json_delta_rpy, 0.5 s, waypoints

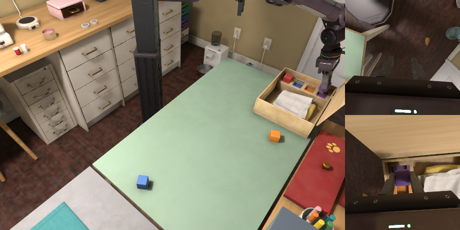R 677 -222 107, 22 -16 -96, -58 -81 0, 33. L 361 281 187, 6 -2 -100, 33 95 0, 41. Base. Camera 112 -1083 759, -7 69 -72, 100 9 -1

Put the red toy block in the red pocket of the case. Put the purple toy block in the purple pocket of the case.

{"right": {"position": {"x": 9.4, "y": 2.0, "z": -17.8}, "rotation": {"roll": 0.0, "pitch": -0.1, "yaw": 0.0}, "grip": 0.00}, "left": {"position": {"x": 0.1, "y": 0.0, "z": 0.0}}, "base": {"forward": 0.0, "left": 0.1, "turn_left": 0.0}}
